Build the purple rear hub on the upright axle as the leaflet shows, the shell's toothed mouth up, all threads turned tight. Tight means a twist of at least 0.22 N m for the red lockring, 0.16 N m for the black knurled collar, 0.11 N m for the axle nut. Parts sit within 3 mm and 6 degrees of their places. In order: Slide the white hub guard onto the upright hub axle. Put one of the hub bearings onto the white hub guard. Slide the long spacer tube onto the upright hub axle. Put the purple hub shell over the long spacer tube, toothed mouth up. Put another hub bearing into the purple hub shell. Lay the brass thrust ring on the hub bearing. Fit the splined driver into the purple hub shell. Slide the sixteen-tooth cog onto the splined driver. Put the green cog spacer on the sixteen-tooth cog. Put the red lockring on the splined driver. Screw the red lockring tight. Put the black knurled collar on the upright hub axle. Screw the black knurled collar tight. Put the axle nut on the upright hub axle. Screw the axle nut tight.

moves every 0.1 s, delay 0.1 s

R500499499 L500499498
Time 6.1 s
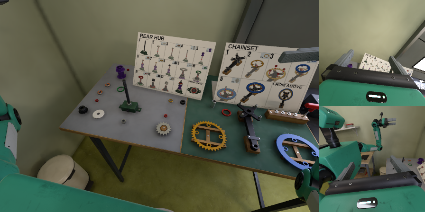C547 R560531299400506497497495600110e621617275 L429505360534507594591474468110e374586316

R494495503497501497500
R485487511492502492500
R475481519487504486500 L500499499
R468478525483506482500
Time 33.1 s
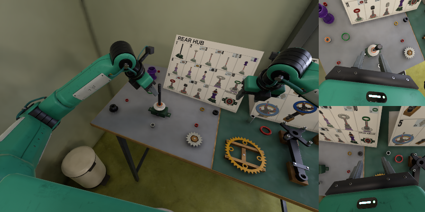C547 R591598355509591541598500478054e649573268 L492597370538588529560500420044e395596327

R536534501504509498500 L456469505498483502500e475473496
R530536501503507499500 L452476508498481502500e470470492
R519532500502504499500 L448484510498479502500e470477487
R509524500501502499500 L446490512497477502500e470479484
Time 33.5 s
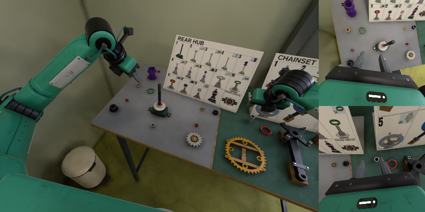C547 R607613356516588544594500466044e653577258 L474584372528590535577500436044e385584326

R502513500 L445497513497476502500e470480481
R499504499500500500497 L445501513497476501500e473485480
R499499499501500500497 L446503513497476501500e479491482
L446503513497476501500e482494483
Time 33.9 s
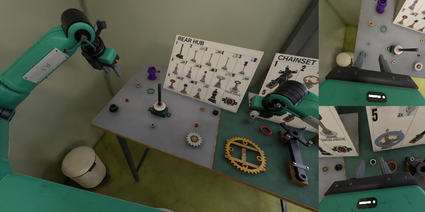C547 R610620356518588544593500464043e654579256 L451582378514592538594500467044e372576318

L447503513497476501500
L449504512497476501500
L459503509498481501500
L470502506499487500500
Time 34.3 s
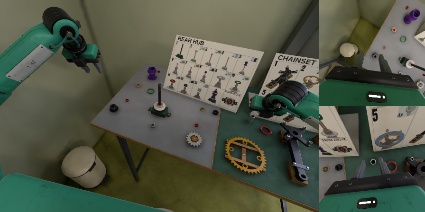C547 R610619356518588545593500464041e654579256 L429584383500593536600499502044e365574310

L485500503500493500500
L495499500
hold
hold
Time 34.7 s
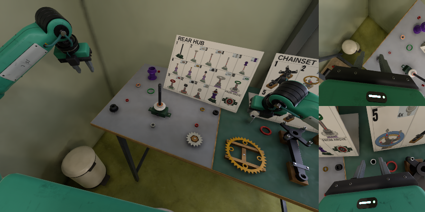C547 R610620356518588545593500464041e654579255 L420584385496594534599500514044e363573308

R502509500
R503519500
R503523500
R501520500500500501497
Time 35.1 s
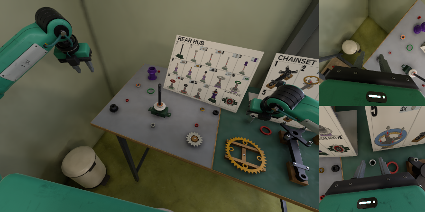C547 R611625357518588545593500464041e654581255 L421584385495594534599500514044e363573308

R500518499
R500514498
R500508498
hold
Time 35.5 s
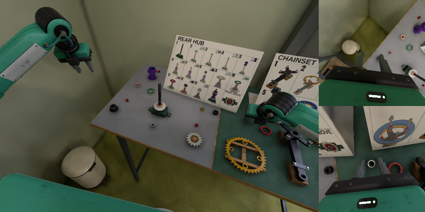C547 R611632357517588545593500464038e653584254 L421584385495594534599500514044e363573308

hold
R500499499500500500493
hold
hold
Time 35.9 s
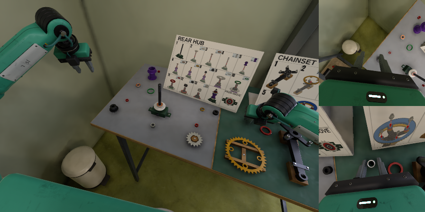C547 R611633357517588544593500464031e653584254 L421584385495594534599500514044e363573308

hold
R500499499500500500469
hold
hold
hold
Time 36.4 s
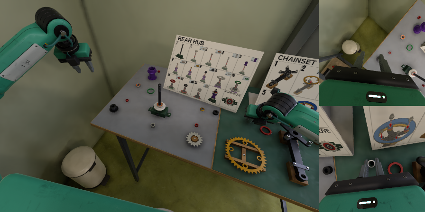C547 R611633357517588544593500464019e653584254 L421584385495594534599500514044e363573308

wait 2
R494486500500498500500
R487472501500496500500e499490510
R475464502500491500500
R464463503500487500500
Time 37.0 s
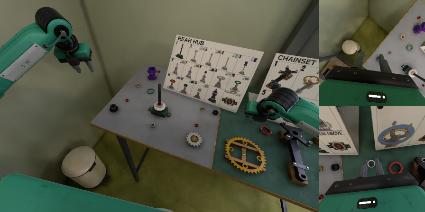C547 R607625357515588545595500468019e653582256 L421584385495594534599500514044e362573308

R456465504500485500500
R453468505500484500500
R451470504500483500500
R450472504500483500500
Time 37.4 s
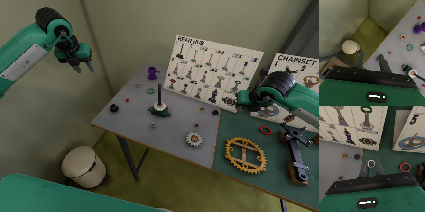C547 R588611359505588547599500490019e650579265 L421585385495594534599500514044e363573308

R449474504500483500500e483492532
R449475504500482501500
R449476504500482501500
R448477504500482501500
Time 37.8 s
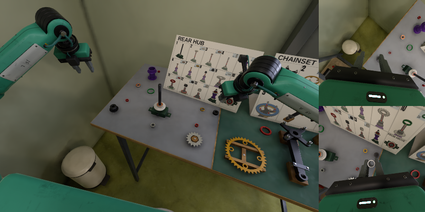C547 R567600361493588547599500516019e643576278 L421584385495594534599500514044e363573308

R448478503501483500500
R447478503501484500500
R447480503500485500500
R447481503500485501500
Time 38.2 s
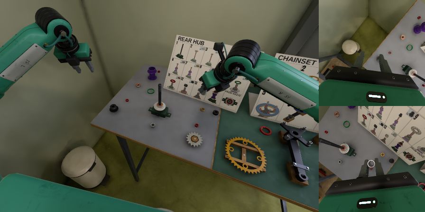C547 R544591363482588544592499540019e632573292 L421584385495594534599500514044e363573308

R447483503500486501500
R448484504500487500500
R447488503500489500500
R448491503501492501500
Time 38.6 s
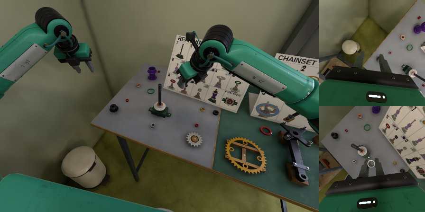C547 R521585365473588538582500557019e617569305 L421585385495594534599500514044e363573308

R458495502501495501500
R470498502
R485499500
hold
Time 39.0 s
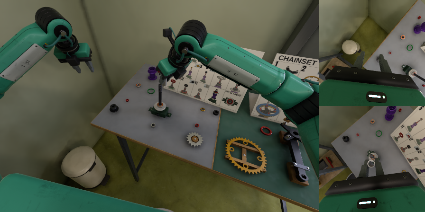C547 R504583367471588537578500562019e603567313 L421585385496594534599500514044e363573308

hold
hold
R497501504
R493502509
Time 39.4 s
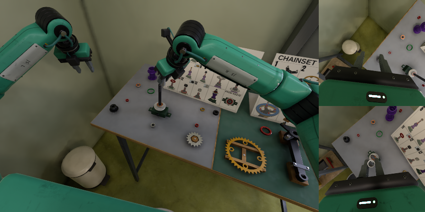C547 R504583367470588537578500562019e602567313 L421584385496594534599500514044e363573308

R493504510
R495504507
R499504503
R501503500
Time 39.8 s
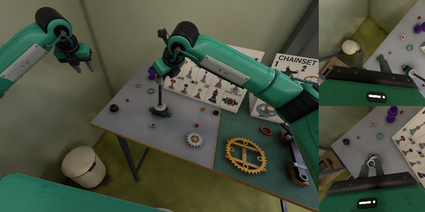C547 R501586371471588537578500562019e598567314 L421585385496594534599500514044e363573307

R501504499
R500505498
R500504498
hold
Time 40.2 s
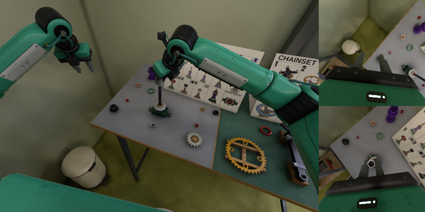C547 R501588371471588537578500562019e598569314 L421584385496594534599500514044e363573308

hold
hold
R501510498
R501522498
R501532498
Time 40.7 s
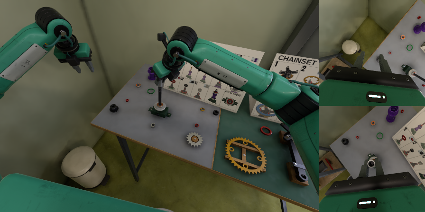C547 R501589371471588537578500562019e598570314 L421584385496594534599500514044e363573308

R501535498
R500537498
R501536498500499500500
R501531498
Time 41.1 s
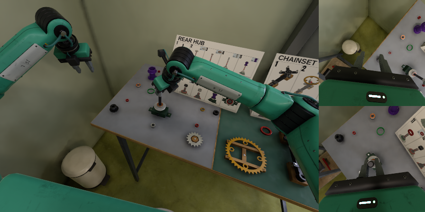C547 R501604371471588537578500562019e600578312 L421585385496594534599500514044e363573307

R500525497
R500517497
R500512497
hold
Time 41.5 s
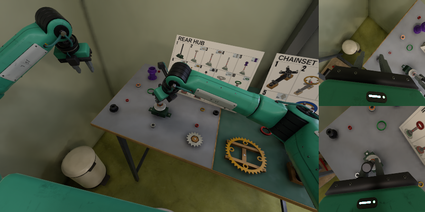C547 R501616371470588537578500562019e600584310 L421585385496594534599500514044e363573307

R501501497500500500514
hold
R501498498
L501499499
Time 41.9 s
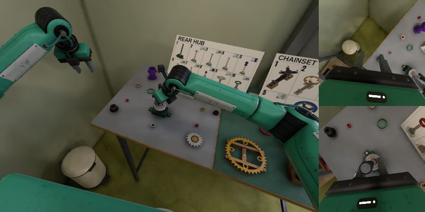C547 R501618371471588537578500563033e600585310 L421584385496594534599500514044e363573308

hold
hold
hold
R504485496 L512501509500501500503
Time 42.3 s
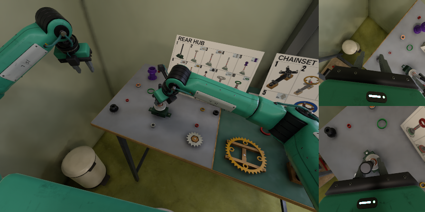C547 R501617371471588537578500563033e600585310 L421585385496594534599500514044e363573308

R508469493500501500500 L524504520500503500506
R515458491500502500500 L535507529500505501500
R522454488499504500500 L540509534501506501504
R529453486499506500500 L543509536502506500500
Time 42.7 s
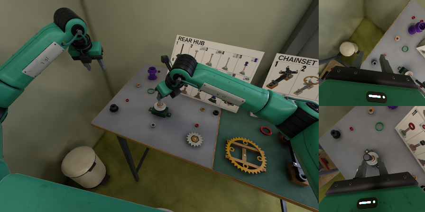C547 R505604368471588538579500561033e603580310 L431587395497594534600500509054e371575316

R535457486499508499500 L543509536502506500503
R541464486499510499500 L542510536502506500500
R547470486498513499500 L542510536502506500504
R552478486498514499500 L543510536502506500500
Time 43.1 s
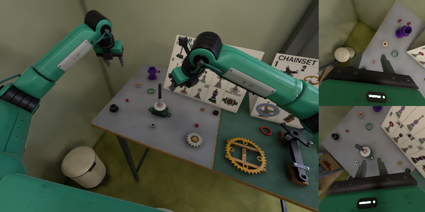C547 R521588363477589540587500550033e613570307 L449592411500593535600500500061e387578329

R555483487498515499500 L543511537502506500504
R556490487497516499500 L542512537502506500500
R557494488497516499500 L541513536502505500503
R557498488497517499500 L540514536502505500500
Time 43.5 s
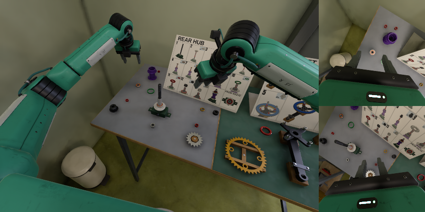C547 R543582357487590541596500530033e626566298 L466598427503593536600500491068e405577338

R557501488497517499500 L540517535502506499503
R556503488497517499500 L538521533502506499500
R556503489497517499500e527497468 L534525530502505500500
R556502489497517499500 L524525522502503500500
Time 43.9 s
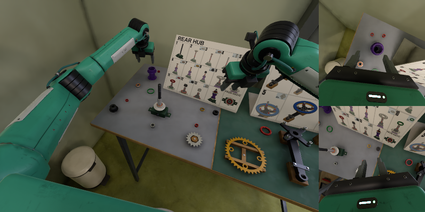C547 R567582353497592539600501505033e639566285 L483606442507593537599500483071e426575344

R556502488498516500500 L513523512502502500500
R555502488498516500500 L504514504
R552503488497516500500
R542502490498514500500
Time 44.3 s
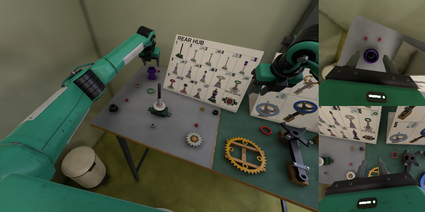C547 R591583348506593536598501481033e650565269 L488614447507592538598501480071e437575345

R530502493499510500500
R516501497499505499500
hold
hold
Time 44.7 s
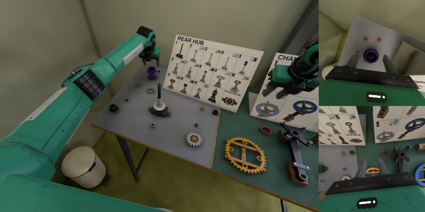C547 R603585346510594533595500469033e654565261 L488614447507592538598501480071e437575345

hold
hold
hold
R498499499 L498499499
hold
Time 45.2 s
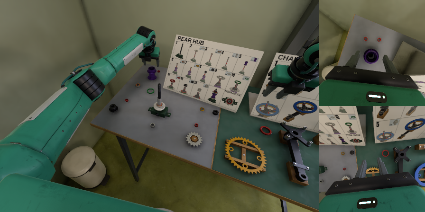C547 R603585346510594533595500469033e654565261 L488614447507592538598500481071e437575345

L498499498
hold
hold
hold
L500507498
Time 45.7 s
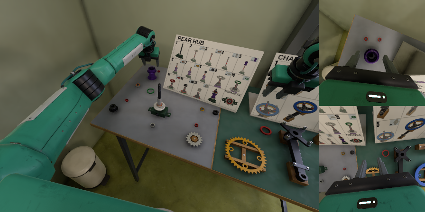C547 R602585346510594533595500469033e654565261 L488614447507592538598500481071e437575345

L500515497500500499497
L500518496
L499514497
L499508498
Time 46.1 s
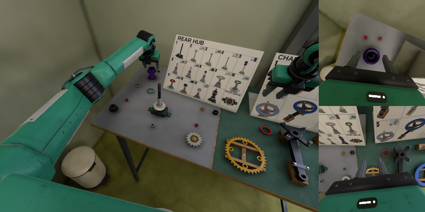C547 R602585346510594533595500469033e654565261 L488619446508592538598500481068e436578345

hold
hold
L499499499500500500489
hold
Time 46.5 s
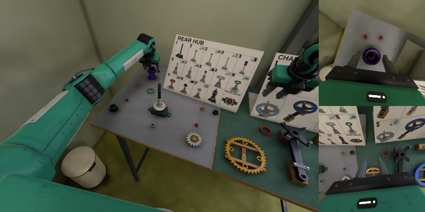C547 R602585346510594533595500469033e654565261 L488622446508592538598500481068e436579344

hold
hold
L499498498500500500460
L499498498500500500460
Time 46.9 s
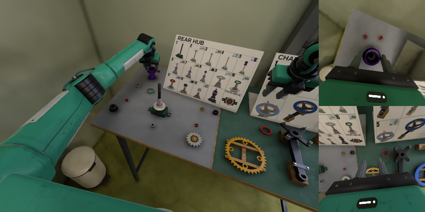C547 R602585346510594533595500469033e654565261 L488622446508592538598500481047e437579344

L499499499500500500490
L499499499500500500490
L499499498500500500490
hold
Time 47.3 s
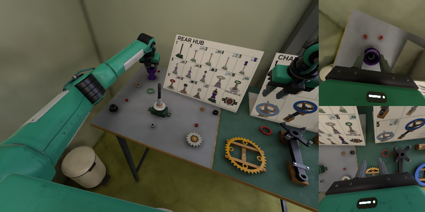C547 R602585346510594533595500469033e654565261 L488622446507592538598500481045e437579344

hold
L498486493500502500500
L497473486500503500500
R498498498 L496463475500506499500
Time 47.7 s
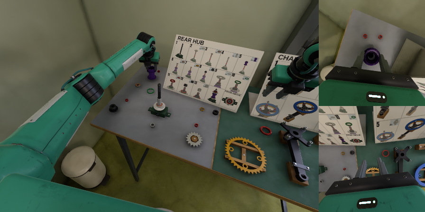C547 R602585346510594532595500469033e654565261 L488618444508592538598500479045e435579344

L495462464500509499500
L493465458500512500500
L493468454499513500500
L493471452499513500500e470505491
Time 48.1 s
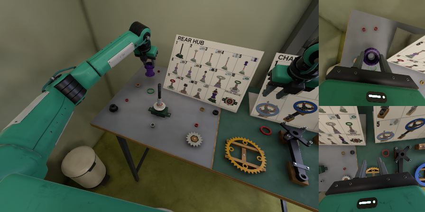C547 R602584346510594533595500469033e654565261 L486604430513592537594500466045e421578343

L494473451499513500500e473504491
L494474450499513500500
L493475450499513500500
L493476449499514499500
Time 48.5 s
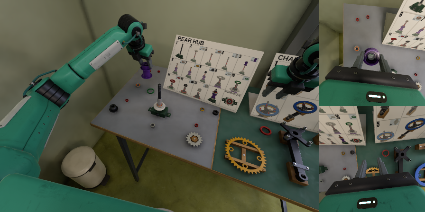C547 R602585346510594533595500469033e654565261 L484593410520592534586500449045e407579339

L494476449499514499500
L495476449500514500500
L496476449500514500500
L498476448499515500500
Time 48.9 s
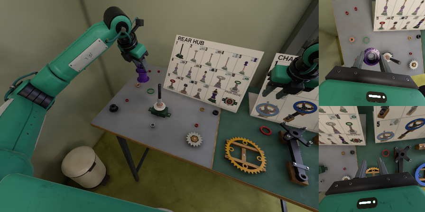C547 R602585346510594533595500469033e654565262 L482583389526592530574500433045e397578334

L502475449499516500500e489486497
L511476453500516500500e494481501
L519478460500515500500e507484507
L524486477499511500500e518492511
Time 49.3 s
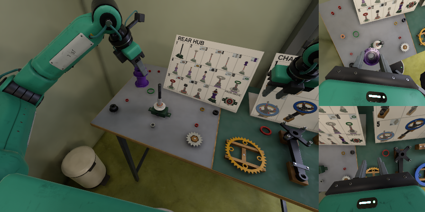C547 R602584346511594533595500469033e654565262 L484574369532592523558501418045e391573333

L524494494499506500500e520498511
L515499502e513498507
L505499501e506500503
hold
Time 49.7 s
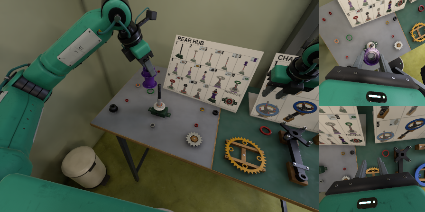C547 R602585346510594532595500469033e653565262 L492572366533592519551500414045e397571336

hold
L509500504
L520502510
L524504511
